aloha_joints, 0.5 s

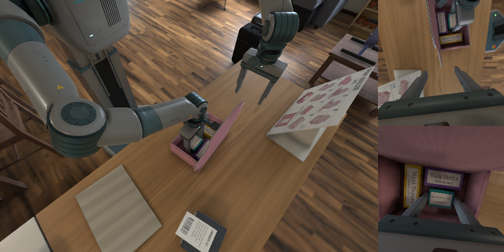R joints 82 16 -112 91 78 -66 80, 596 -34 22, 5 0 -100, -1 -100 0, 82. L joints 103 27 -113 82 104 -75 -40, 697 172 232, 0 0 -100, -100 1 0, 87. Torso joints 777. Base. Camera 785 -344 740, -31 43 -85, 79 61 2
[1.804, 0.466, -1.973, 1.427, 1.823, -1.312, -0.693, 0.68, 1.432, 0.281, -1.949, 1.591, 1.358, -1.149, 1.398, 0.64, 0.777, 0.000, 0.000, 0.000]

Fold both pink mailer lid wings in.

[1.807, 0.466, -1.972, 1.428, 1.825, -1.315, -0.693, 0.68, 1.605, 0.349, -1.877, 1.731, 1.515, -1.261, 1.220, 0.64, 0.775, 0.000, 0.000, 0.000]
